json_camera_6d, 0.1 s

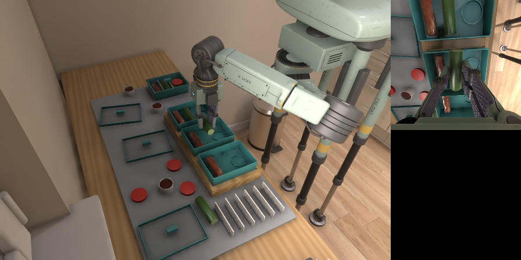R 34 -28 927, 0 74 67, 93 -25 27, 25. Base. Camera 715, 0 -74 -67
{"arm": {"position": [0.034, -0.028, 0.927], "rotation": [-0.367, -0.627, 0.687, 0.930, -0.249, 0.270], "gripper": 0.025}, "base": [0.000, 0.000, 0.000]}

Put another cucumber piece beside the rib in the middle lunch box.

{"arm": {"position": [0.038, -0.017, 0.919], "rotation": [-0.423, -0.611, 0.669, 0.906, -0.287, 0.311], "gripper": 0.022}, "base": [0.000, 0.000, 0.000]}
